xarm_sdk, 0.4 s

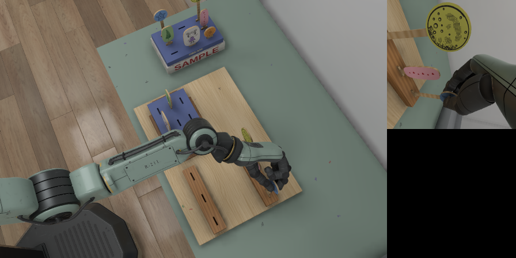R 789 -189 933, 3 -73 -69, 100 2 3, 0, tips 20 46 149, 31 65 150, 8 65 150, -14 49 74. Camera 543 -293 1846, 14 35 -93, 88 -47 -4
arm.set_servo_cartesian([788.5, -189.5, 932.7, 177.2, 46.5, 88.8])
arm.set_gripper_position(1)
arm.move_thumb(19.5, 46.2, 149.2)
arm.move_index(30.8, 65.5, 149.8)
arm.move_middle(8.1, 65.3, 150.1)
arm.move_ring(-13.7, 48.6, 73.7)

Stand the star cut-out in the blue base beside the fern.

arm.set_servo_cartesian([785.1, -183.8, 959.5, 177.1, 46.5, 88.8])
arm.set_gripper_position(0)
arm.move_thumb(20.4, 53.3, 147.2)
arm.move_index(30.2, 62.7, 148.8)
arm.move_middle(7.7, 61.8, 148.5)
arm.move_ring(-13.7, 49.6, 71.6)
